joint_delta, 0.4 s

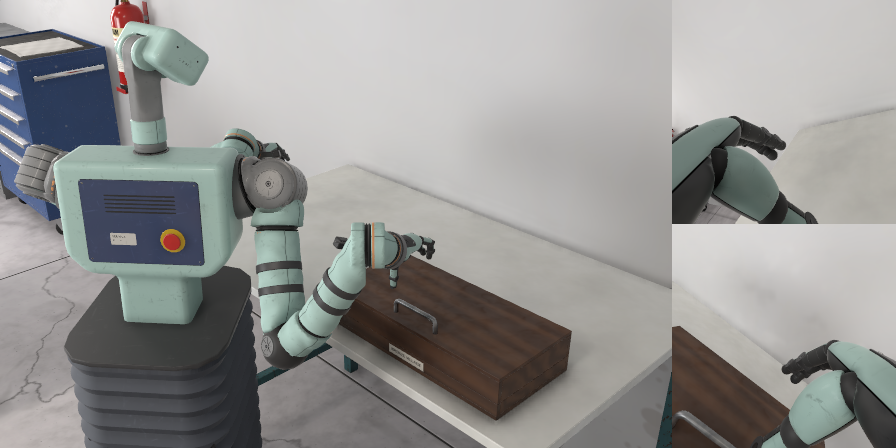R joints -27 4 125 134 145 -132 33, -34 -509 253, 41 -10 -91, 67 -64 37, 80, tips 13 -7 104, 18 86 105, 3 85 105. L joints 60 -1 -47 93 28 -98 104, 504 -174 235, 33 -37 -87, -94 0 -35, 80, tips 13 7 104, 18 -86 105, 3 -85 105. Torso joints 312. Base. Camera -1296 -515 953, 90 10 -43, 10 -99 -3

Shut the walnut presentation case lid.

R502504495499493499502499t500501500i500500500m500500500 L504498499489499507499499t500500500i500500500m500500500 B443565501
